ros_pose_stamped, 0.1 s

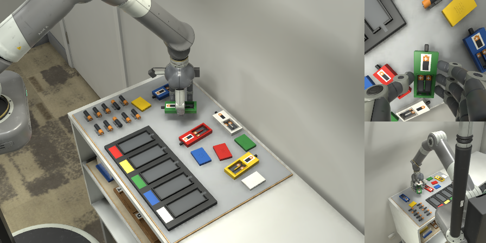R 650 106 77, 1 0 -100, 31 95 0, 43, tips 0 -35 176, 30 32 178, 0 32 178, -30 32 178. Base. Camera 299 -1163 1248, 19 70 -69, 96 -29 -2
pose: {position: {x: 0.6499, y: 0.1055, z: 0.0775}, orientation: {x: 0.156, y: 0.988, z: 0.001, w: 0.003}}
gripper: {position: 0.0435}
thumb: {thumb_x: 0.0000, thumb_y: -0.0347, thumb_z: 0.1759}
index: {index_x: 0.0303, index_y: 0.0321, index_z: 0.1781}
middle: {middle_x: 0.0000, middle_y: 0.0320, middle_z: 0.1781}
ring: {ring_x: -0.0303, ring_y: 0.0320, ring_z: 0.1781}
base: {forward: 0.0000, left: 0.0000, turn_left: 0.000}

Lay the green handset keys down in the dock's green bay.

pose: {position: {x: 0.6345, y: 0.0789, z: 0.0859}, orientation: {x: 0.297, y: 0.955, z: 0.001, w: -0.001}}
gripper: {position: 0.0286}
thumb: {thumb_x: 0.0000, thumb_y: -0.0246, thumb_z: 0.1738}
index: {index_x: 0.0303, index_y: 0.0270, index_z: 0.1771}
middle: {middle_x: 0.0000, middle_y: 0.0270, middle_z: 0.1771}
ring: {ring_x: -0.0303, ring_y: 0.0270, ring_z: 0.1771}
